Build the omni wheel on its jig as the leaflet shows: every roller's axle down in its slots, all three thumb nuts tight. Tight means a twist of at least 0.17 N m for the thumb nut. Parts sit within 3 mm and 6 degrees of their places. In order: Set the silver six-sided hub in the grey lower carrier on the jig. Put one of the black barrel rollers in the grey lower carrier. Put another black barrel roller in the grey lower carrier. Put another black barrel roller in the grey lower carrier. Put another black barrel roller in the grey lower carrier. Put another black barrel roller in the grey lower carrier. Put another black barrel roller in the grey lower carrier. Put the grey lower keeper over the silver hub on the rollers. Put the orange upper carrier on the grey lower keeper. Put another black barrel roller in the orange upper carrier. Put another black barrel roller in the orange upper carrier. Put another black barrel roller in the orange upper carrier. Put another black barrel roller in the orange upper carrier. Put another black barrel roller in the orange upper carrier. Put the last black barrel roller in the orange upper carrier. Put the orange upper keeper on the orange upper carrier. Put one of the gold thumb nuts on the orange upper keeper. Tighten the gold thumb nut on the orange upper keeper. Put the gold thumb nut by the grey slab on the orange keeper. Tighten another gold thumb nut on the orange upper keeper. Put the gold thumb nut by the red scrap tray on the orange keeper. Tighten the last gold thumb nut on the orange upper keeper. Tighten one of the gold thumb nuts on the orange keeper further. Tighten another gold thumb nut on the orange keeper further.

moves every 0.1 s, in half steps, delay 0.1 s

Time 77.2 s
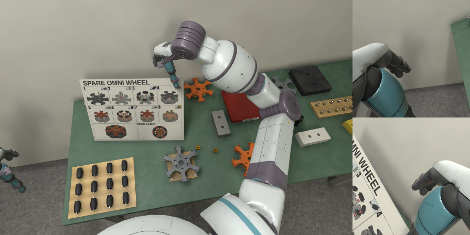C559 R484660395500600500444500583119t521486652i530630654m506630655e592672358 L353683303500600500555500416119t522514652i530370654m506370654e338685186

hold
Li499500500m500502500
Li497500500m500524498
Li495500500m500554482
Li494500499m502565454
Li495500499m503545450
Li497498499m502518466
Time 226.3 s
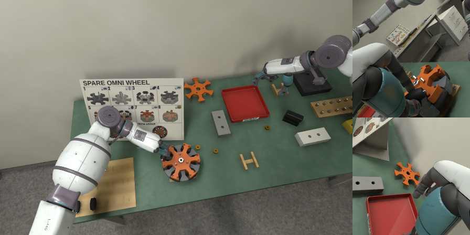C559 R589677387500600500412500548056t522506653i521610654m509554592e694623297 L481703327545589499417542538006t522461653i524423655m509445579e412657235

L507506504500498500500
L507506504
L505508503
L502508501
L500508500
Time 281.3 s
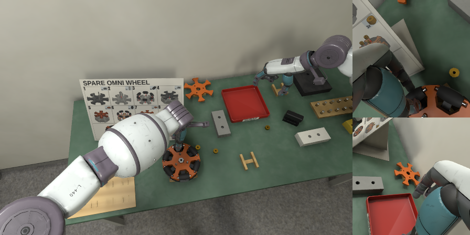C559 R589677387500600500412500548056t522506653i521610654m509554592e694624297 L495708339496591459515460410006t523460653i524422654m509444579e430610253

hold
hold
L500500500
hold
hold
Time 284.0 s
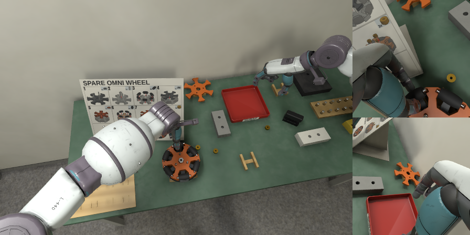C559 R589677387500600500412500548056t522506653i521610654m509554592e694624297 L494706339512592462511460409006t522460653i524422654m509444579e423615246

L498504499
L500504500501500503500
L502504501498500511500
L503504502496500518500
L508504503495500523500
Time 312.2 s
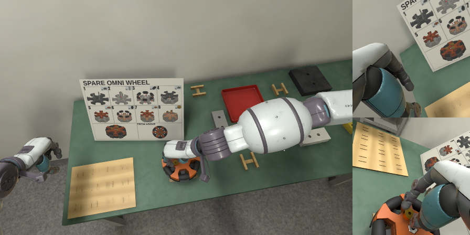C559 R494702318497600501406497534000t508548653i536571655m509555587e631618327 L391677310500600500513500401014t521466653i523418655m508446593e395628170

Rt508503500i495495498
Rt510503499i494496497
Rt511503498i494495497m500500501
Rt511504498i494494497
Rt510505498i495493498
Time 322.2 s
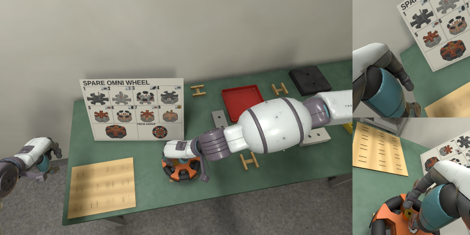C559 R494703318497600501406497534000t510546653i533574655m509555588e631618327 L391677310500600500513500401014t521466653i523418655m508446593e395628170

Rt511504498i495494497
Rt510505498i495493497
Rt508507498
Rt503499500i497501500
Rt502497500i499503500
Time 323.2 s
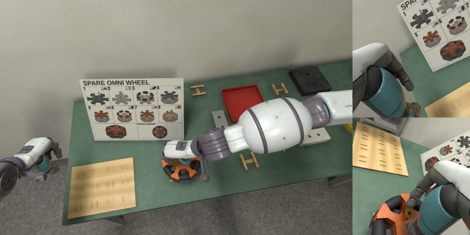C559 R495703318497600501406497534010t515537653i530580655m509555588e631618327 L391677310500600500513500401014t521466653i523418655m508446593e395628170

Rt492509500i506492500
Rt501509499i500492499
Rt507509499i496492498
Rt508508499i495492498
Rt507503500i496495499
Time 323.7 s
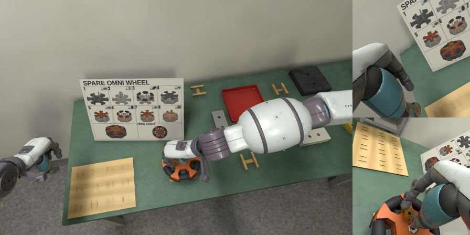C559 R494703318497600501406497534000t508549653i537571655m509555588e631618327 L391677310500600500513500401014t521466653i523418655m508446593e395628170

Ri496495498
Rt508502500i496496498
Rt509502499i495496498
Rt510503498i494496497
Rt511504498i494495497
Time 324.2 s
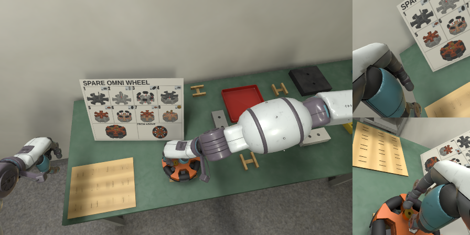C559 R494703318497600501406497534000t511545653i533574655m509555588e631618327 L391677310500600500513500401014t521466653i523418655m508446593e395628170

Rt511505498i495494497
Rt510506498i496493498
Ri497493498
Rt503497500i498502500
Rt502495500i500505500
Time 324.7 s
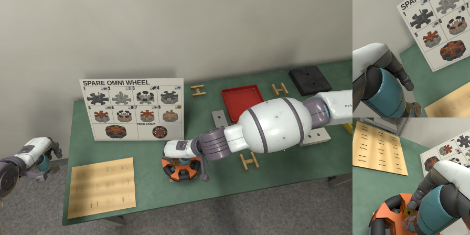C559 R495703318497600501406497534004t520541653i524577655m509555588e631618327 L391677310500600500513500401014t521466653i523418655m508446593e395628170

Rt500495500i502505500
Rt494499500i506502500
Rt488503500i511497500
Rt486508500i513493500
Rt490509500i509492500
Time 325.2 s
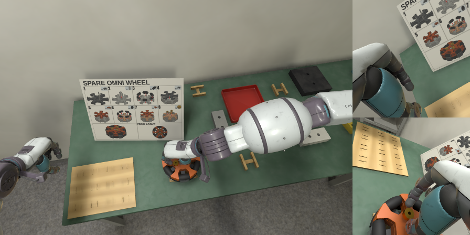C559 R495703318497600501406497534008t511538653i533579655m509555588e631618327 L391677310500600500513500401014t521466653i523418655m508446593e395628170

Rt497508499i502492499
Rt504509499i497491498
Rt508509499i495491498
Rt508504501i496494499
Rt507503500i496495498
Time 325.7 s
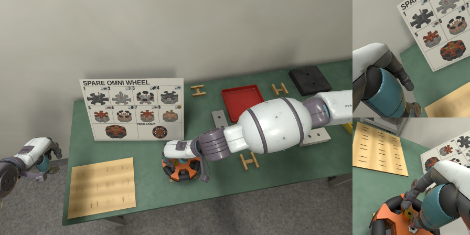C559 R494703318497600501406497534000t507549653i537571655m509555588e631618327 L391677310500600500513500401014t521466653i523418655m508446593e395628170

Rt508502500i496495498
Rt509502499i495495498
Rt509502499i494495498
Rt510503498i494495497
Rt510504498i494494497
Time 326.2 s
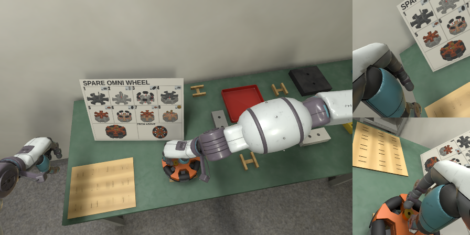C559 R494703318497600501406497534001t513544653i530576655m509555588e631618327 L391677310500600500513500401014t521466653i523418655m508446593e395628170

Rt510506498i495493497
Rt508507498
Rt503499500i498501500
Rt502496500i500504500
Rt501495500i500505500
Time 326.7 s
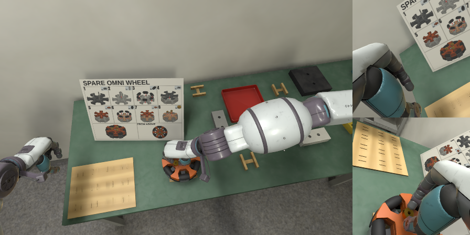C559 R495703318497600501406497534007t520539653i524579655m509555588e631618327 L391677310500600500513500401014t521466653i523418655m508446593e395628170

Rt497497500i504503500
Rt490501500i509499500
Rt486506500i513494500
Rt487509500i512492500
Rt494509499i505492499
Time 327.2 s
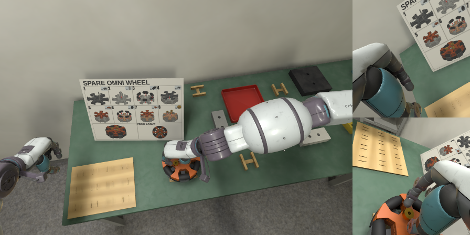C559 R495703318497600501406497534006t508540654i536577655m509555588e631618327 L391677310500600500513500401014t521466653i523418655m508446593e395628170

Rt502509499i498492499
Rt507509499i495491498
Rt508505500i495494499
Rt507503500
Ri496495498
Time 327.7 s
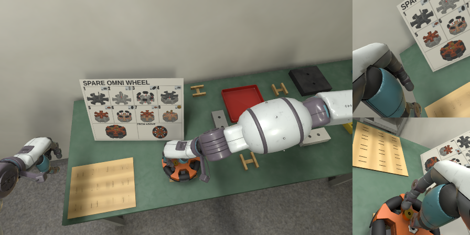C559 R494703318497600501406497534000t508549653i536571655m509555588e631618327 L391677310500600500513500401014t521466653i523418655m508446593e395628170

Rt508502499i496496498
Rt509502499i495496498
Rt510503498i494496497
Rt511504498i494495497
Rt511505498i495494497
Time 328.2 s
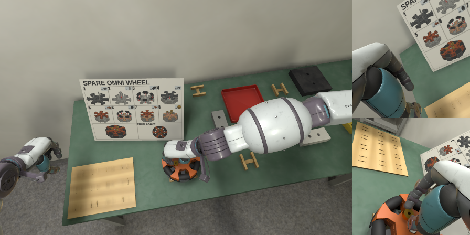C559 R495703318497600501406497534002t514543653i528576655m509555588e631618327 L391677310500600500513500401014t521466653i523418655m508446593e395628170

Ri496493498
Rt504499500i497501500
Rt502497500i499503500
Rt502495500i500505500
Rt499496500i502503500
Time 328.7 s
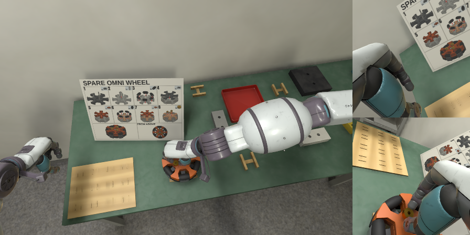C559 R495703318497600501406497534008t520539653i524579654m509555588e631618327 L391677310500600500513500401014t521466653i523418655m508446593e395628170

Rt493499500i508500500
Rt487504500i512496500
Rt486509500i513493500
Rt492509500i508492500
Rt499509499i501492499
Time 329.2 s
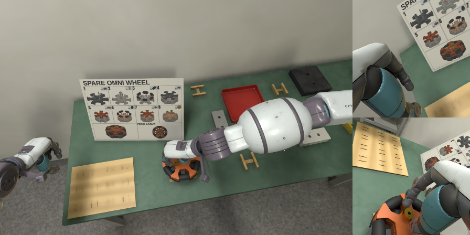C559 R495703318497600501406497534003t505542653i538576655m509555588e631618327 L391677310500600500513500401014t521466653i523418655m508446593e395628170

Rt506509499i496492498
Rt508508499i495492498
Rt507504500i496494498
Rt507503500i496495498
Rt508502500i496495498
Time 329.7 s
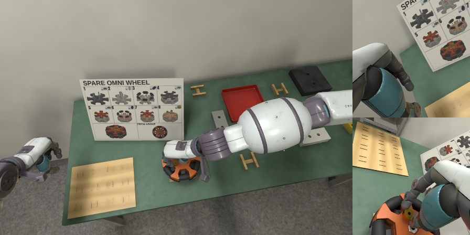C559 R494703318497600501406497534000t508549653i537572655m509555588e631618327 L391677310500600500513500401014t521466653i523418655m508446593e395628170

Rt509502499i495495498
Rt510502499i494495498
Rt510503499i493495498
Rt510505498i494494497
Rt509506498i495493497
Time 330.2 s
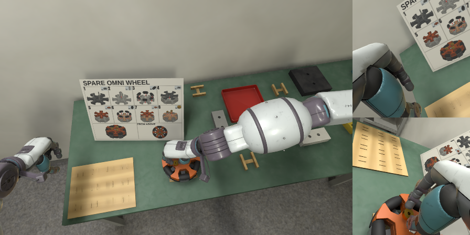C559 R494703318497600501406497534003t516542653i527576655m509555588e631618327 L391677310500600500513500401014t521466653i523418655m508446593e395628170

Rt508507498
Rt503498500i498501500
Rt501495500i500505500
Ri501505500
Rt495498500i505502500
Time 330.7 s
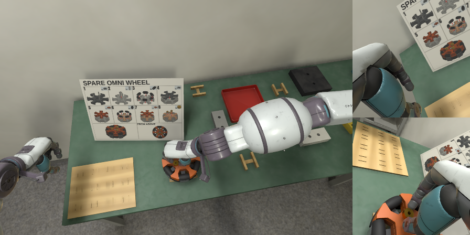C559 R495703318497600501406497534009t520538653i524580654m509555588e631618327 L391677310500600500513500401014t521466653i523418655m508446593e395628170

Rt489503500i511498500
Rt486507500i514493500
Rt489508500i511492500
Rt496508499i503492499
Rt503509499i497492499
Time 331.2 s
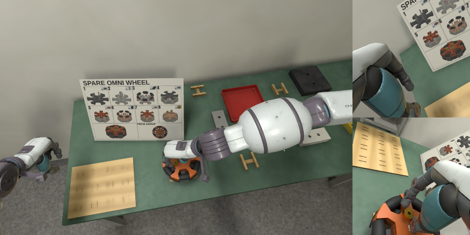C559 R495703318497600501406497534001t505543654i540574655m509555588e631618327 L391677310500600500513500401014t521466653i523418655m508446593e395628170

Rt507509499i494491498
R500502500t508505500i496494499
Rt507503500i497495498
Rt507503500i496496498
Rt508502499i495496498
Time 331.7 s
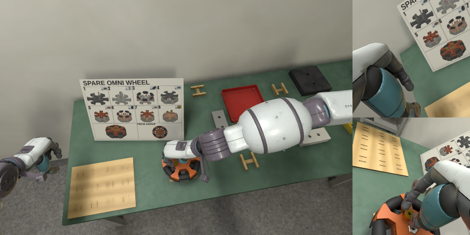C559 R494703318497600501406497534000t508548653i536571655m509555588e631618327 L391677310500600500513500401014t521466653i523418655m508446593e395628170

Rt509502499i494496498
Rt510503499i494496498
Rt511504498i494495497
Rt511506498i495494498
Rt510507498i497493498
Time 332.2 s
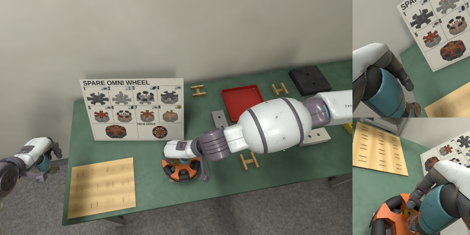C559 R495703318497600501406497534003t516542653i527576655m509555588e631618327 L391677310500600500513500401014t521466653i523418655m508446593e395628170

Rt504498500i498501500
Rt502496500i499503500
Rt501495500i500505500
Rt498497500i503503500
Rt492500500i509500500
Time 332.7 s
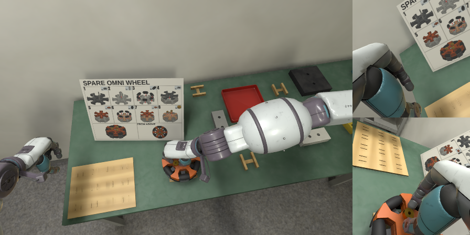C559 R495703318497600501406497534010t520537653i524581655m509555588e631618327 L391677310500600500513500401014t521466653i523418655m508446593e395628170

Rt487505500i513495500
Rt486508500i512492500
Rt493509499i507492499
Rt501509500i500492499
Rt507509499i496492498
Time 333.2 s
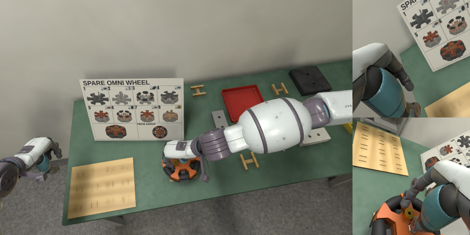C559 R495703318497600501406497534000t504545653i540572654m509555588e631618327 L391677310500600500513500401014t521466653i523418655m508446593e395628170

Rt508508499i495492498
Rt507504500i495494499
Rt507503500i495495498
Rt508502500i495495498
Rt509502499i495495497
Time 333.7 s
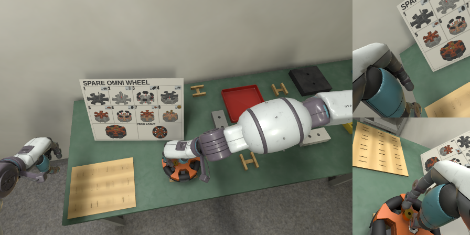C559 R494703318497600501406497534000t509547654i535573655m509555588e631618328 L391677310500600500513500401014t521466653i523418655m508446593e395628170

Rt510503498i494495497
Rt510504498i494495497
Rt510505498i495494498
Rt509506498i496493498
hold
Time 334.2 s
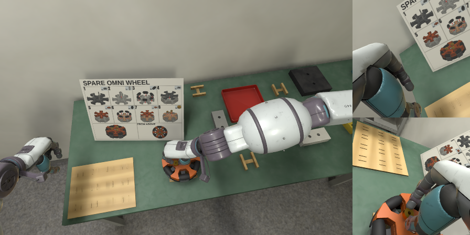C559 R495703318497600501406497534004t518542653i526577655m509555588e631618327 L391677310500600500513500401014t521466653i523418655m508446593e395628170

Rt502498500i498502500
Rt501495500i500505500
Rt499496500i501505500
Rt494499500i506502500
Rt488503500i512497500
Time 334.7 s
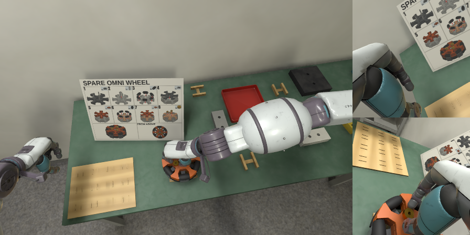C559 R495703318497600501406497534011t518537653i526581655m509555588e631618327 L391677310500600500513500401014t521466653i523418655m508446593e395628170

Rt486508500i514492500
Rt490509499i509491499
Rt498509499i502492499
Rt505508499i497492498
Rt508508499i495492498
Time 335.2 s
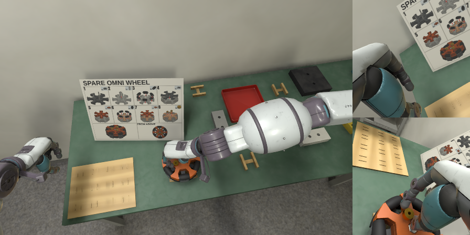C559 R495703318497600501406497534000t506547653i539571654m509555588e631618327 L391677310500600500513500401014t521466653i523418655m508446593e395628170

Rt507504500i495495499
hold
Rt507502500i496496498
Rt508502500i495496498
Rt510503499i495496498
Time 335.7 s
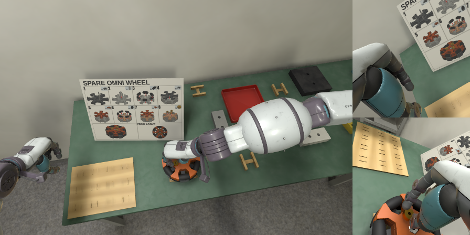C559 R494703318497600501406497534000t510546653i534573655m509555588e631618327 L391677310500600500513500401014t521466653i523418655m508446593e395628170

Rt510503499i494496498
Rt511505498i494495498
Rt511506498i495494498
Ri497493498
Rt504498500i498501500
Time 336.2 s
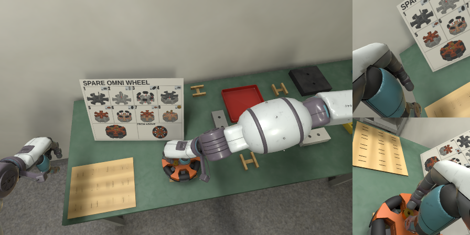C559 R495703318497600501406497534004t518542653i525577655m509555588e631618327 L391677310500600500513500401014t521466653i523418655m508446593e395628170

Rt502496500i499504500
Rt501495500i500505500
Rt497497500i504503500
Rt490501500i510499500
Rt486506500i513494500
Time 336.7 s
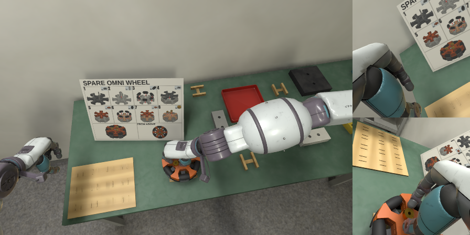C559 R494703318497600501406497534011t518536654i527581655m509555588e631618327 L391677310500600500513500401014t521466653i523418655m508446593e395628170

Rt487509499i511492499
Rt494509499i505492499
Rt502509500i499492499
Rt507509500i495492499
Rt509505500
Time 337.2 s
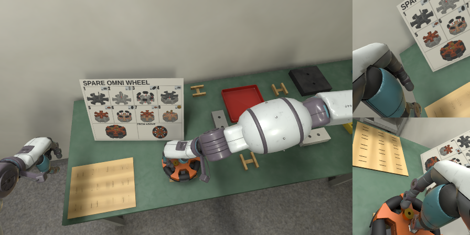C559 R494703318497600501406497534000t507549653i538571655m509555588e631618327 L391677310500600500513500401014t521466653i523418655m508446593e395628170

hold
Rt508503500i497495498
Rt508503499i495495497
Rt509502499i494495497
Rt510503498i494495497
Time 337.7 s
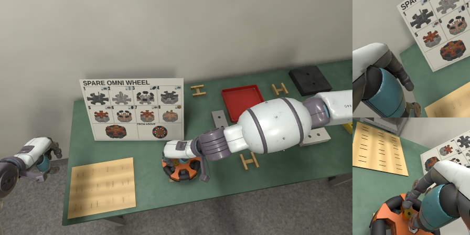C559 R494703318497600501406497534000t510546653i534574655m509555588e631618327 L391677310500600500513500401014t521466653i523418655m508446593e395628170

Rt510504498i494494497
Rt510505498i495494498
Rt509506498i496493498
Rt504499500i497501500
Rt503497500i499503500
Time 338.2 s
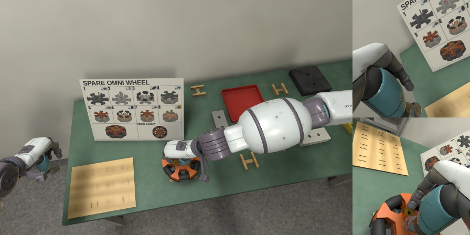C559 R495703318497600501406497534005t519541653i524577655m509555588e631618327 L391677310500600500513500401014t521466653i523418655m508446593e395628170

Rt501495500i500505500
Rt498497500i502503500
Rt492500500i507500500
Rt487504500i512496500
Rt487508500i513492500
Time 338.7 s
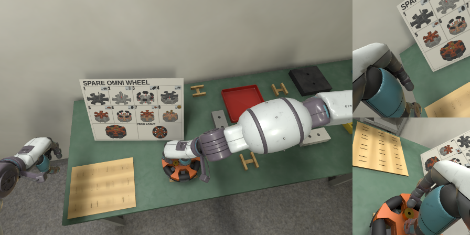C559 R495703318497600501406497534010t515537653i529581655m509555588e631618327 L391677310500600500513500401014t521466653i523418655m508446593e395628170

Rt492509500i508492500
Rt499509500i501492499
Rt506509499i496492498
Rt508509499i495492498
Rt507504499i496495498
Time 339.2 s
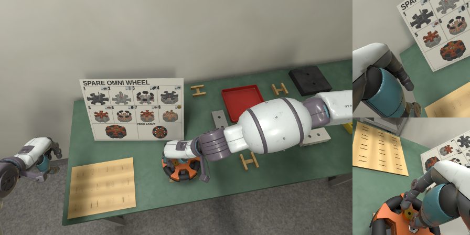C559 R494703318497600501406497534000t508549654i538570654m509555588e631618327 L391677310500600500513500401014t521466653i523418655m508446593e395628170

Ri496495498
Rt508502499i496496498
Rt509502499i495496498
Rt509503499i494496498
Rt510504499i494495498
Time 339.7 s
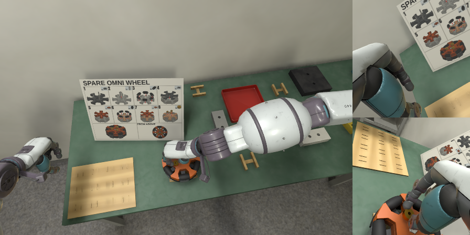C559 R494703318497600501406497534000t511545653i533574655m509555588e631618328 L391677310500600500513500401014t521466653i523418655m508446593e395628170

Rt510505498i494495497
Rt510507498i495494498
hold
Rt503498500i498502500
Rt502495500i500505500
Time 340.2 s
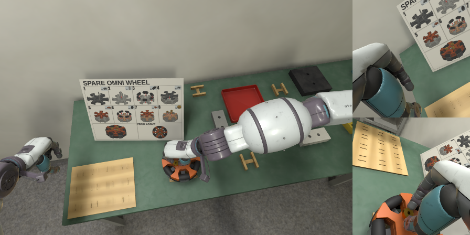C559 R495703318497600501406497534004t519541654i524577655m509555588e631618327 L391677310500600500513500401014t521466653i523418655m508446593e395628170

Rt501495500i501505500
Rt495498500i505502500
Rt489503500i511497500
Rt486507500i514493500
Rt489509499i511492499
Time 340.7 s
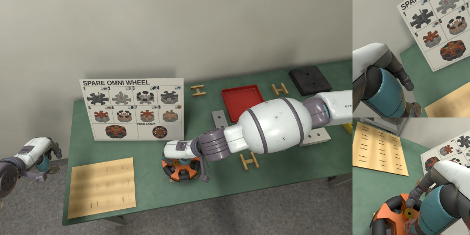C559 R494703318497600501406497534009t512538654i533579655m509555588e631618327 L391677310500600500513500401014t521466653i523418655m508446593e395628170

Rt496508499i504493499
Rt503509500i497492499
Rt507509499i494491498
Rt508505500i495494499
hold
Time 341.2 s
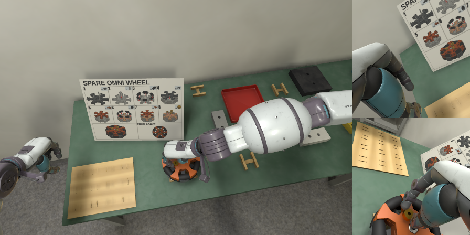C559 R494703318497600501406497534000t507549653i537571655m509555588e631618327 L391677310500600500513500401014t521466653i523418655m508446593e395628170

Rt508503500i496495498
Rt509502499i496495497
Rt510502498i495495497
Rt510503498i494495497
Rt510504499i493494498
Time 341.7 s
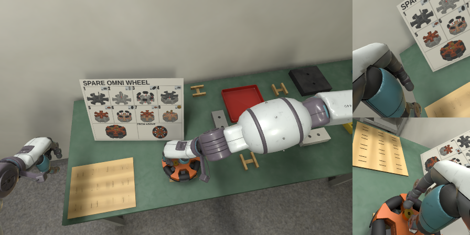C559 R494703318497600501406497534001t513544653i531575655m509555588e631618328 L391677310500600500513500401014t521466653i523418655m508446593e395628170

Rt510505499i494494498
Rt509507498
Rt504499500i498500500
Rt502496500i499503500
Rt501495500i500505500
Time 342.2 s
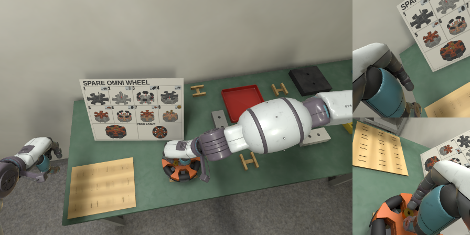C559 R495703318497600501406497534006t520540654i524578655m509555588e631618327 L391677310500600500513500401014t521466653i523418655m508446593e395628170

Rt497497499i503503499
Rt491501500i509500500
Rt486506500i513495500
Rt487509500i512492500
Rt493508499i506492499
